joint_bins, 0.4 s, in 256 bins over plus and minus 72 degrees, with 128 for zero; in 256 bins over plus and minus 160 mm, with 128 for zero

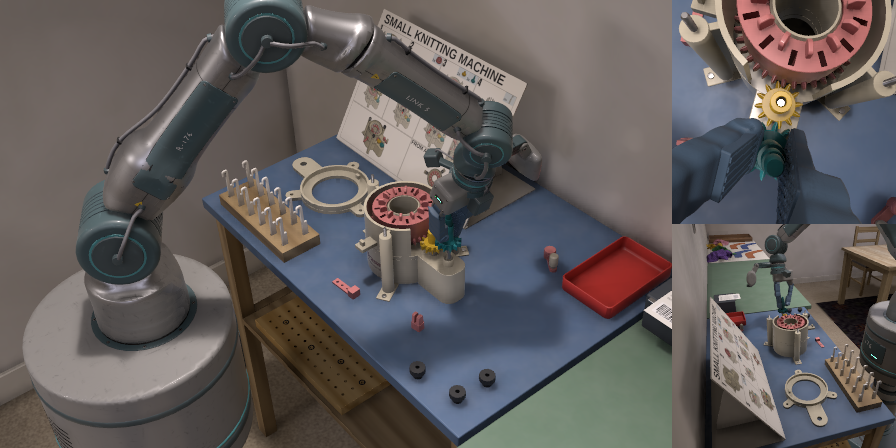R joints 31 34 99 21 58 49, 520 -208 147, 3 34 -94, 100 -5 1, 16. Torso joints 145. Base. Camera -309 -1098 1160, 43 64 -63, 79 -61 -8

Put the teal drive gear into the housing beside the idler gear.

128 130 129 129 125 127 1 128 128 128 128
